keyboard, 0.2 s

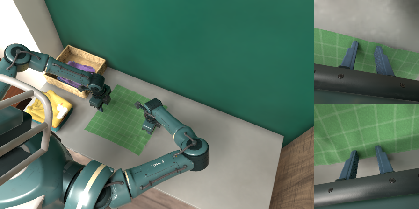R 27 1117 486, 0 100 0, 43 0 90, 35. L -211 1117 599, 0 100 0, 44 0 90, 34. Base. Camera 1911, 4 88 48, 100 -5 0

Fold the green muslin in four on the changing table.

R> x8 L> f1 x7
